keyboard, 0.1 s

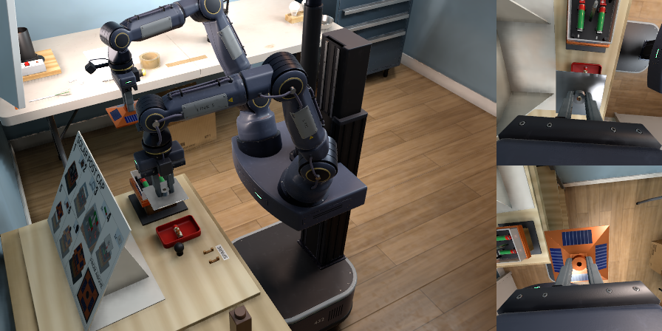R -378 756 1252, 0 100 0, -47 0 88, 26. L -219 780 884, 0 100 -1, 88 1 47, 22. Base. Camera 978, -1 62 78, 100 1 0

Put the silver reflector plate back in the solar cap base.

R> x6 L> a10 f2 w22 x6
